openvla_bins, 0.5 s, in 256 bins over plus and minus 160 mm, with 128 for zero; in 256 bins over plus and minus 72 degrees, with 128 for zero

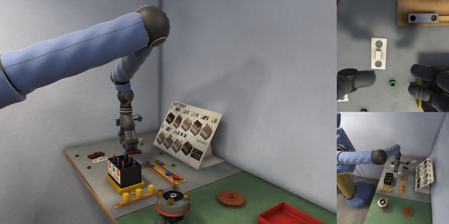R -204 179 1238, -1 98 21, 50 19 -84, 48, tips 0 -36 159, 15 34 160, -15 34 160. Base. Camera 558, 1 -97 -23

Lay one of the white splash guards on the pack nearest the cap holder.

124 157 152 128 129 129 80 128 128 128 128 128 128 128 128 128 128 128 128
